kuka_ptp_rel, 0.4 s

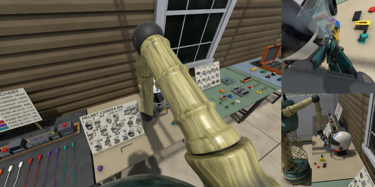R joints 117 -7 -1 118 54 56 -129, 704 -339 974, 55 -65 -52, -77 -15 -63, 5. Torso joints 826. Base. Head -15 40. Camera 132 -25 1684, 74 -19 -64, -26 -97 0

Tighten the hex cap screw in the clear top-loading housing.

PTP_REL {A1 -10.43, A2 1.59, A3 -0.04, A4 -1.39, A5 -10.11, A6 32.74, A7 37.07}
GRIP(0.0)
SET_torso({t1 -1.1})
